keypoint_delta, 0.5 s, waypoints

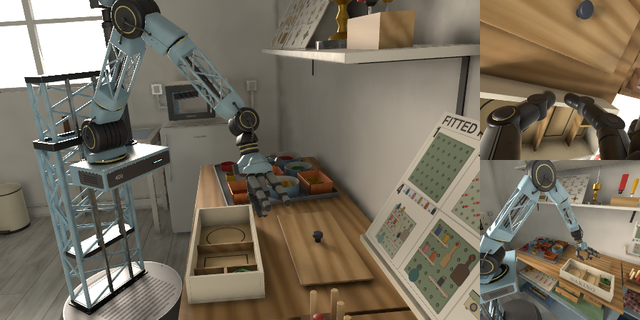R 37 485 1019, 14 91 -38, 34 -40 -85, 12, tips 0 -19 176, 30 124 157, 0 16 178, -30 122 159. Camera 604, -2 30 95, 100 6 0

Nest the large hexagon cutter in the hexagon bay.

R529506625532498521551502546t500501500i500500500m500500500r500503497
